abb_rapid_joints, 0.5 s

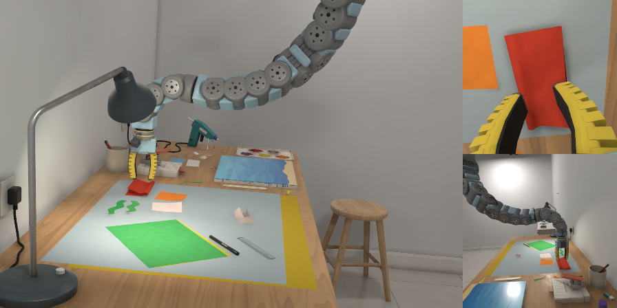R joints -5 13 -19 13 -29 -32 75, 614 296 45, -1 -1 -100, 75 66 -1, 37. Torso joints 347. Base. Camera -758 1704 555, 57 -79 -21, -80 -60 8
MoveAbsJ [-4.6,12.8,-18.5,13.0,-28.5,-32.1,75.1], vmax, fine, tool0;
g_MoveTo 36.9;
Set_torso [347.1];
Set_base [0.0,0.0,0.0];

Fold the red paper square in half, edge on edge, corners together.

MoveAbsJ [-1.5,14.5,-18.3,8.5,-25.8,-28.1,85.8], vmax, fine, tool0;
g_MoveTo 36.0;
Set_base [0.1,-0.1,0.0];
